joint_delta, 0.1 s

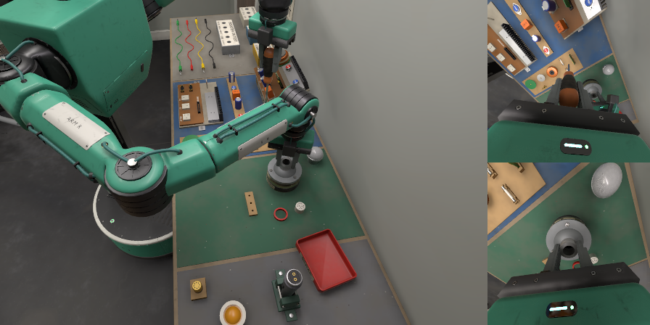R joints 87 22 -88 78 86 -90 -39, 674 -82 886, 0 -1 -100, 100 10 0, 32. L joints 121 27 -106 97 116 -86 142, 563 86 1075, 0 1 -100, 97 -24 0, 29. Torso joints 561. Base. Camera 709 -579 1497, -19 59 -78, 95 32 0

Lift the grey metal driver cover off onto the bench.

R505500504501504494500468 L500500500500500500500471 B500500500
